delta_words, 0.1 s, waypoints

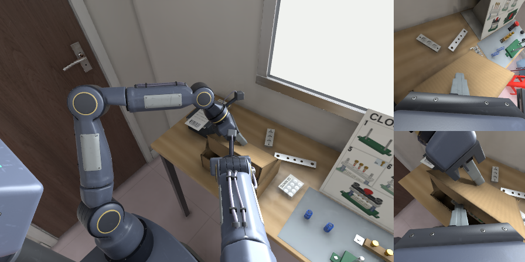R 33 620 421, 1 75 66, 100 0 -1, 0. L 88 609 493, 55 81 -18, 9 -27 -96, 0. Base. Camera 745, -8 74 67, 99 11 0

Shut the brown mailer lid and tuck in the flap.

R left 2 down 11 near 2 tipaway 0 open 1 L left 3 down 6 near 4 tipaway 0 open 1 B500500500
